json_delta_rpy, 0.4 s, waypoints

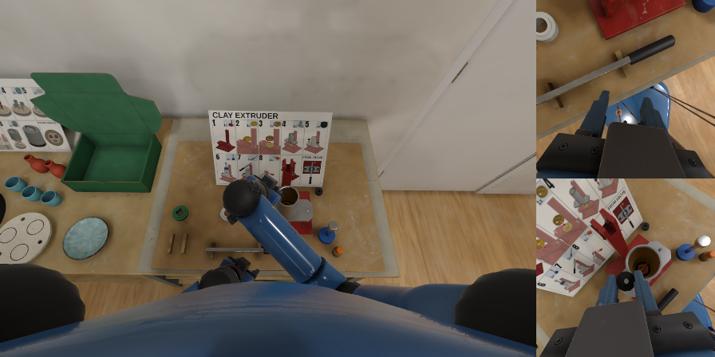R 422 -10 265, 47 -30 -83, -61 -79 -6, 28. L 235 65 106, 35 -24 -91, -58 -82 0, 50. Base. Camera 95 0 940, 48 0 -88, 1 -100 0

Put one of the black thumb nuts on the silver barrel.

{"right": {"position": {"x": 4.2, "y": 32.6, "z": -88.3}, "rotation": {"roll": -1.9, "pitch": 2.6, "yaw": -20.0}, "grip": 0.00}, "left": {"position": {"x": 0.1, "y": 0.5, "z": -0.2}, "rotation": {"roll": -0.1, "pitch": 0.0, "yaw": 0.0}}, "base": {"forward": 0.0, "left": -0.1, "turn_left": 0.0}}
